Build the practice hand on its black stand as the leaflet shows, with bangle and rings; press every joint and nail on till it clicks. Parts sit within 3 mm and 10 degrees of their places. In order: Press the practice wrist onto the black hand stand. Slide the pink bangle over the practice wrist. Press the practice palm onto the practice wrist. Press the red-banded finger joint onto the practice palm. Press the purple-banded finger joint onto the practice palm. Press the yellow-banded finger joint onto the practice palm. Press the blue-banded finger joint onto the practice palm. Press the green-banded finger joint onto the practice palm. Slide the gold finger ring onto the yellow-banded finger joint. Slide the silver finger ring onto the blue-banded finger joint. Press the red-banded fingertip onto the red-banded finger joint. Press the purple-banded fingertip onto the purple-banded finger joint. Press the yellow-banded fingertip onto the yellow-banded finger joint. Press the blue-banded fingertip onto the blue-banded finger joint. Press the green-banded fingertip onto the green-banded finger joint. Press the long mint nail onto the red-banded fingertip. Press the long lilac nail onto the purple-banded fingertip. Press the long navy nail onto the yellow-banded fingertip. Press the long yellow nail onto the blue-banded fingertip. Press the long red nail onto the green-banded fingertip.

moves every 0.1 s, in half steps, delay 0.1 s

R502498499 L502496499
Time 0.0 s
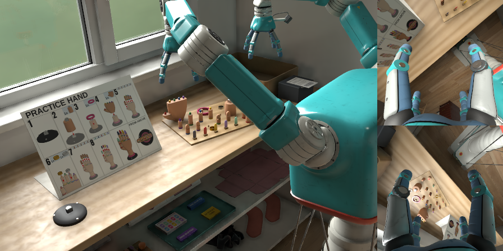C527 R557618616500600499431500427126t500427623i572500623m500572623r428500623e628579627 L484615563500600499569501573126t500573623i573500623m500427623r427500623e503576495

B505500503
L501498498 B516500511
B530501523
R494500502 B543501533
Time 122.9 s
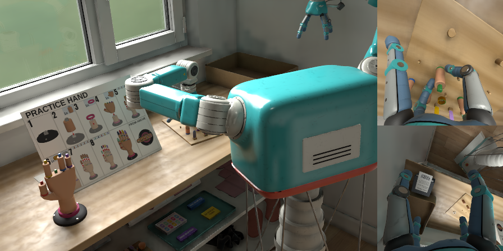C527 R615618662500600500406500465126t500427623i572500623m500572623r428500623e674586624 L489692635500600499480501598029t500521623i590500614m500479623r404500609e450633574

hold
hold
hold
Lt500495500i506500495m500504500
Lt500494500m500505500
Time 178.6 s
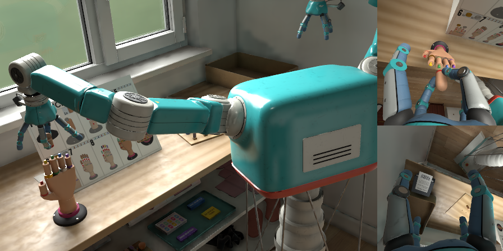C527 R615617662500600500406500465126t500427623i572500623m500572623r428500623e674586624 L393636498499600506481494598013t500514622i575500622m500487622r417500619e459603468

L462558461498484501500
L480562481498488501500
L492556494501494502500
L498544499501496502500
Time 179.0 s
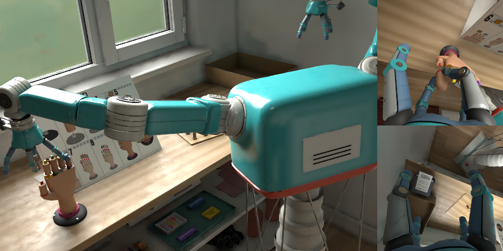C527 R615617662500600500406500465126t500427623i572500623m500572623r428500623e674586624 L386649491499600505471495596013t500514622i575500622m500487622r417500619e456605469

L501530498
L502518499
L500506500
L500500500
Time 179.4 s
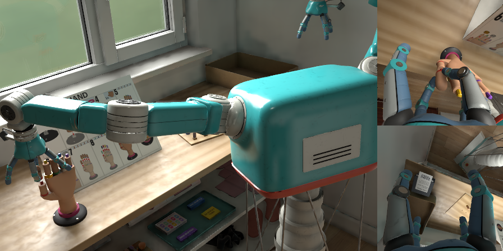C527 R615617662500600500406500465126t500427623i572500623m500572623r428500623e674586624 L386656491498600505470494595013t500514622i575500622m500487622r417500619e457606468

hold
hold
L502502501
L505506503
L505504503
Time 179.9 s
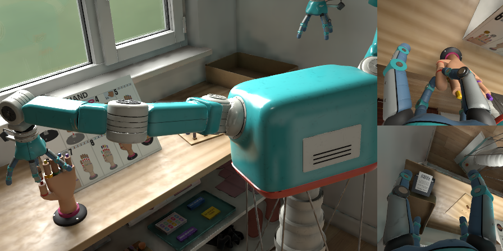C527 R615617662500600500406500465126t500427623i572500623m500572623r428500623e674586624 L386656491498600505470494595013t500514622i575500622m500487622r417500619e457606468

L502504501
L500504500
L499504498
L499506498
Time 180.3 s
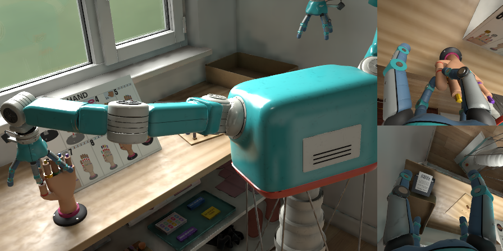C527 R615617662500600500406500465126t500427623i572500623m500572623r428500623e674586624 L387658492498600505470494595013t500514622i575500622m500487622r417500619e457607468

L502506499
Lt500483489m500524484
L500502500
hold
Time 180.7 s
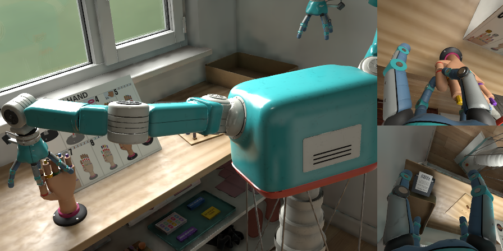C527 R615617662500600500406500465126t500427623i572500623m500572623r428500623e674586624 L387659492498600506470494595013t500513622i575500622m500487622r417500619e457607468

hold
L500506500t500482489m500526483
L500512500
L500514500499502498500
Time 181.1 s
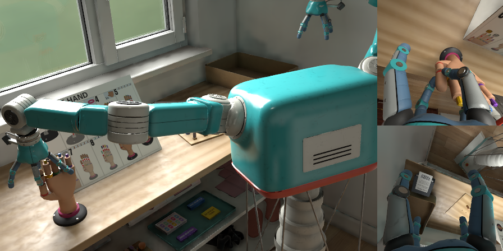C527 R615617662500600500406500465126t500427623i572500623m500572623r428500623e674586624 L387659492498600506470494595013t500513621i575500622m500487622r417500619e457607468

L500516500
L498518501
L498520501e499510498
hold
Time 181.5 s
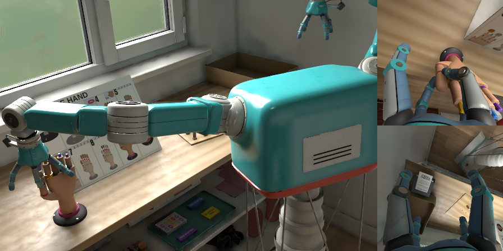C527 R615618662500600500406500465126t500427623i572500623m500572623r428500623e674586624 L387661492498600505471494595013t500513621i575500622m500487621r417500619e457607468

L500512500t500481488m500527482
L500504500t500480487m500528481
L500496500
hold
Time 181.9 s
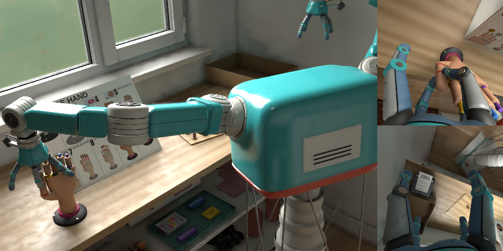C527 R615618662500600500406500465126t500427623i572500623m500572623r428500623e674586624 L387661491498600505471495595013t500513622i575500622m500487621r417500619e457608468

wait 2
Lt500490494m500515492r499500500
Lt500499500m500501500
Lt500501500m500499500
Lt500502500m500498500
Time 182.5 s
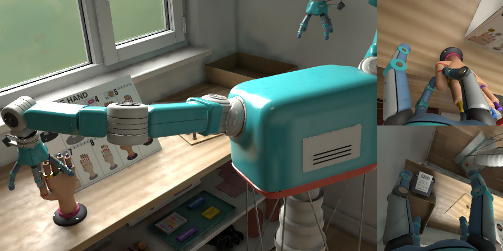C527 R615617662500600500406500465126t500427623i572500623m500572623r428500623e674586624 L387660491499600505471495595015t500515622i575500622m500486622r417500619e457608468

Lt500503500m500497500r501500501
L500498500t500503500i501500499m500497500r500500501
Li504500498m500497500r498500499
Li508500497r495500497
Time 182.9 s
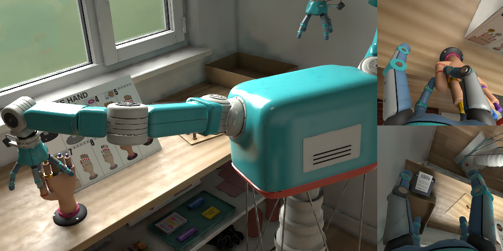C527 R615617662500600500406500465126t500427623i572500623m500572623r428500623e674586624 L387661492499600505471495595022t500518622i575500621m500483622r416500618e457608468

Lt500502501i511500495m500498501r492500494
Li514500492m500498501r494500496
L501490498t500502501i512500492r491500493
L501478498i510500493
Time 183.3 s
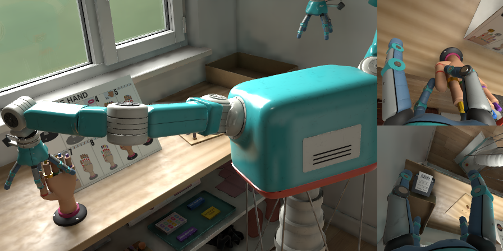C527 R615617662500600500406500465126t500427623i572500623m500572623r428500623e674586624 L387660492499600505471495595026t500520623i588500615m500480623r411500615e457608468

L500466500t500501500m500499500r494500495
L500456500i503500497
L502448499i502500498r498500498
L502444501
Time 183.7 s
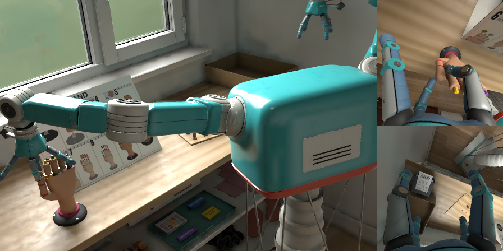C527 R615617662500600500406500465126t500427623i572500623m500572623r428500623e674586624 L387653492499600505471495595028t500521623i594500611m500480623r405500610e457606468

L510438512e499494504
L524428526i503500497r498500498
L540436547
R502498499 L556460563498502501500r497500497
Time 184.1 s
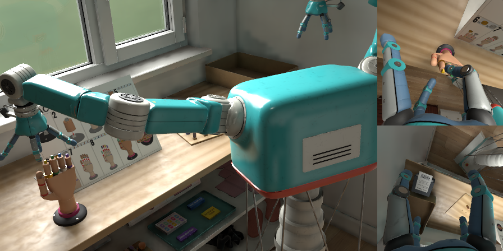C527 R615617662500600500406500465126t500427623i572500623m500572623r428500623e674586624 L390639496498600505471494595028t500521623i594500611m500479623r406500611e457604469

L563484574
L566504579499502498500e512502490
L566516577r498500498e505506495
L564520577e501502498
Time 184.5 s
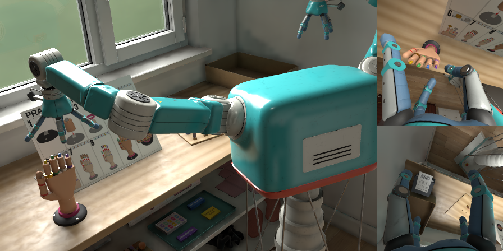C527 R615618662500600500406500465126t500427623i572500623m500572623r428500623e674586624 L404637512498600504472496596028t500521623i594500611m500479623r406500610e460602467

L564522577500502500500e495500504
L566524577
L564524577499502498500r498500498
L566524577
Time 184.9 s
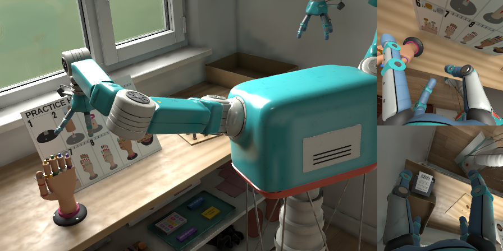C527 R615617662500600500406500465126t500427623i572500623m500572623r428500623e674586624 L419642530498600503473496596028t500521623i594500611m500479623r406500611e460602468

L563524575499502498500
L563524575r498500498
L566524577500502500500e459506545
L566522577500502500500e455510553
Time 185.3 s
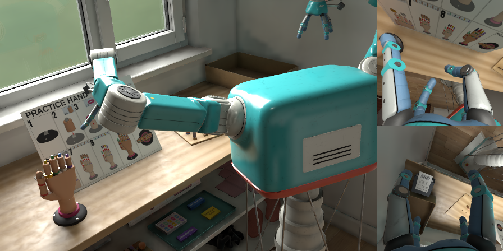C527 R615617662500600500406500465126t500427623i572500623m500572623r428500623e674586624 L433648547499600502474497597028t500521623i594500611m500479623r407500612e454601474

L564522577500502500500r498500498
L563524575499502498500
L566524577499502498500r498500498
L566524577r498500498
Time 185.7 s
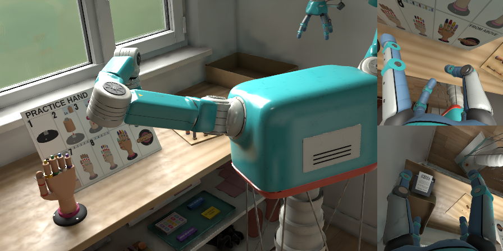C527 R615617662500600500406500465126t500427623i572500623m500572623r428500623e674586624 L447654564499600502476498597028t500521623i594500611m500479623r409500613e443603488

L564524577500502500500
L564524577
L566522577500502500500r496500497e476524613
L565522575
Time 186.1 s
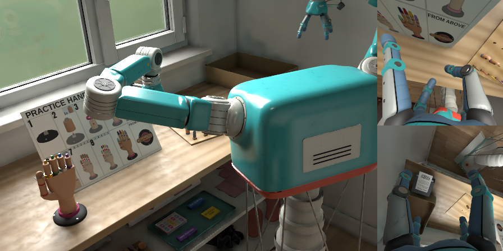C527 R615617662500600500406500465126t500427623i572500623m500572623r428500623e674586624 L462660581499600501477499597028t500521623i594500611m500479623r410500614e434609511

L566522577500502500500
L566524577r497500497
L563524575499502498500r497500497
L565524575r497500497
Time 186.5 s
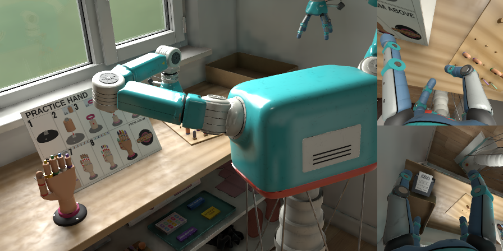C527 R615617662500600500406500465126t500427623i572500623m500572623r428500623e674586624 L476666598499600500479500598028t500521623i594500611m500479623r407500611e433615536

L563526574500502500500r498500498
L560530570
L553532562
L543534550500500500500r498500498e534514559
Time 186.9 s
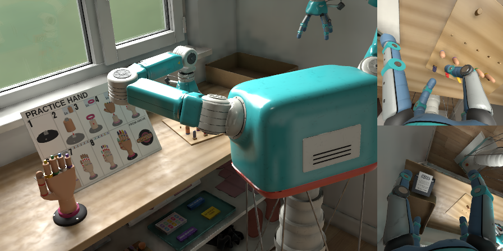C527 R615618662500600500406500465126t500427623i572500623m500572623r428500623e674586624 L489673614500600499480500598028t500521623i594500611m500479623r408500612e440621559

L533534536r498500498e527512542
L522534525r498500498e519522530
L512530511e508522514
L503522503
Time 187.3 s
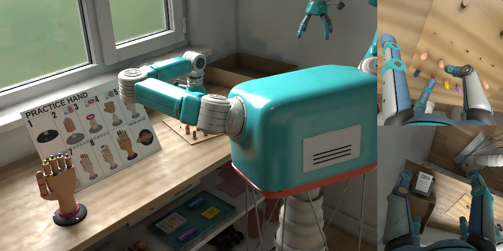C527 R615618662500600500406500465126t500427623i572500623m500572623r428500623e674586624 L496681622499600499480501598028t500521623i594500611m500479623r410500613e446624569

L502510499
hold
hold
L499498498
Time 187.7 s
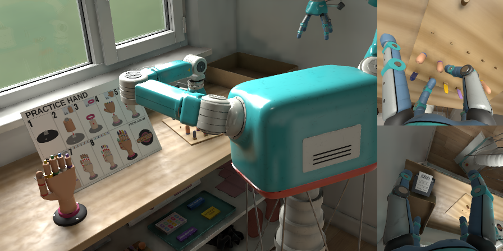C527 R615617662500600500406500465126t500427623i572500623m500572623r428500623e674586624 L496683622500600499480501598028t500521623i594500611m500479623r410500614e447627570

hold
L499504498
L499516498500502500500
L501526498
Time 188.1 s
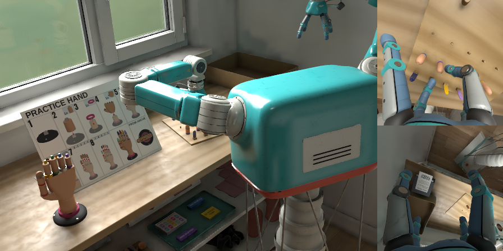C527 R615617662500600500406500465126t500427623i572500623m500572623r428500623e674586624 L496684622500600499480500598028t500521623i594500611m500479623r410500614e446627570

L502532499
L500530500
L500526500
L501518498
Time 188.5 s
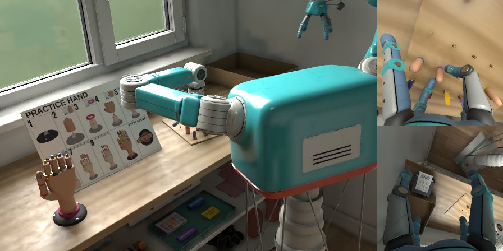C527 R615617662500600500406500465126t500427623i572500623m500572623r428500623e674586624 L496691622500600499481501598028t500521623i594500611m500479623r410500614e447631570

L501512498
L499506498
hold
hold
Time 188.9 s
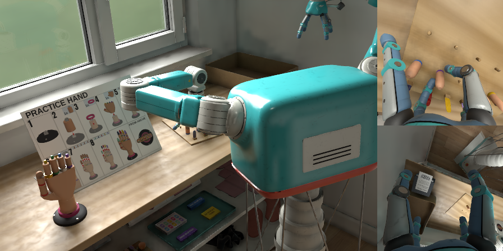C527 R615617662500600500406500465126t500427623i572500623m500572623r428500623e674586624 L496694622500600499481501598028t500521623i594500611m500479623r410500614e447632570

hold
Lt500495500i503500498m500505500r494500495
hold
Lt500495500m500505500
L502498499t500495500m500505500
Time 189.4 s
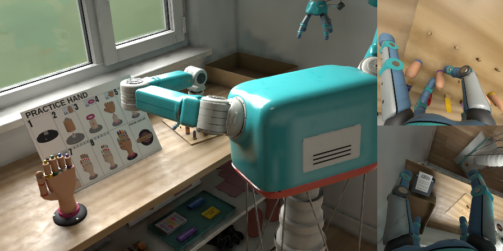C527 R615617662500600500406500465126t500427623i572500623m500572623r428500623e674586624 L496694622500600499481501598022t500517623i595500610m500482623r407500612e447632570

Lt500497499m500505498
Lt500486492i497500503m500521488r501500501
Lt500497499i499500500m500505498r499500499
Lt500489494i497500503m500516491r501500501
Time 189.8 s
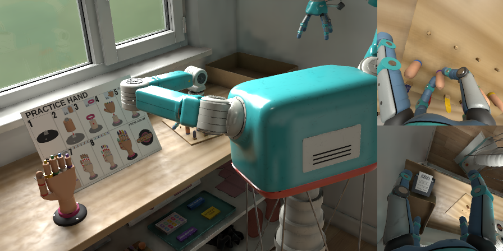C527 R615617662500600500406500465126t500427623i572500623m500572623r428500623e674586624 L496694622500600499481501598012t500512622i596500609m500487622r404500609e447633570

Lt500480487i496500503m500528480r503500503
Lt500475481i495500504m500534471r506500505
L499490498t500477483i495500504m500533473r507500505
L499476498t500478485i495500504m500531475r506500505
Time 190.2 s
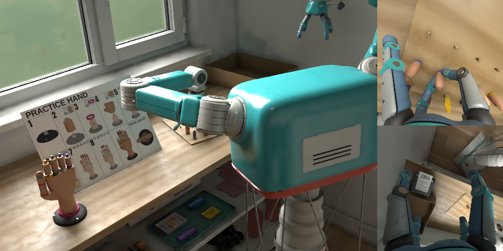C527 R615617662500600500406500465126t500427623i572500623m500572623r428500623e674586624 L496694622500600499481501598009t500511621i591500613m500489622r407500612e447633570

L501468498t500479485i494500504r505500504
L501468498i496500502r506500504
L502476499i498500501r504500502
Li497500502r502500501
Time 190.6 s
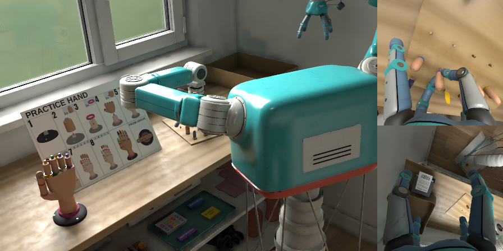C527 R615617662500600500406500465126t500427623i572500623m500572623r428500623e674586624 L496689622500600499481500598009t500511621i585500618m500488622r414500617e446630570

Li494500503
L499498498
Li497500501
L499490496i497500501
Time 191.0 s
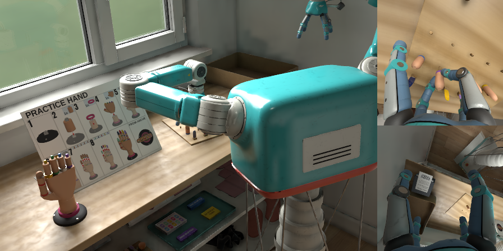C527 R615617662500600500406500465126t500427623i572500623m500572623r428500623e674586624 L496688622500600499481501598009t500511621i580500620m500488622r420500620e447629570

L496478493i497500501
L484464480500498500500
L469452459500496500500
L456448440
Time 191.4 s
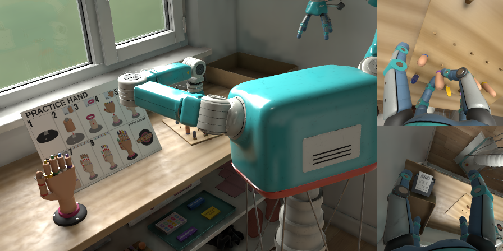C527 R615618662500600500406500465126t500427623i572500623m500572623r428500623e674586624 L494684620500600499480501598009t500511621i576500621m500488622r420500620e445627568

L447452430500496500500
L441458425500494500500
L439460424
L438464422500496500500
